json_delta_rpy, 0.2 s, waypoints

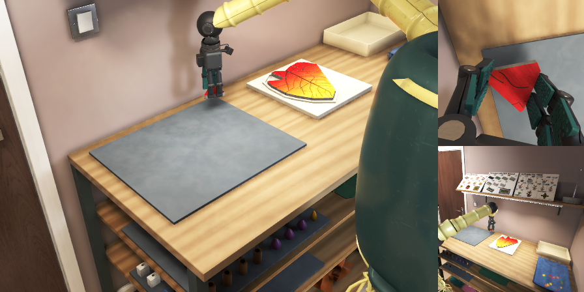R 903 -169 72, 1 0 -100, -88 48 -1, 57. Base. Camera -217 861 855, 60 -57 -56, -70 -71 -3

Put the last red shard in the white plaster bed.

{"arm": {"position": {"x": -6.7, "y": -33.1, "z": 8.9}, "rotation": {"roll": 0.0, "pitch": 0.1, "yaw": -14.2}, "grip": 0.44}}
